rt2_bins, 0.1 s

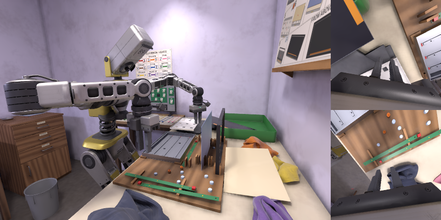R 323 -322 163, 0 0 -100, 93 -36 0, 26. L 452 295 90, 1 1 -100, -75 -67 -1, 21. Base. Camera 550 -805 401, -28 94 -20, 96 28 -4

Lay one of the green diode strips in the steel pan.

0 128 128 128 128 128 128 194 129 115 127 129 128 142 207 128 128 128
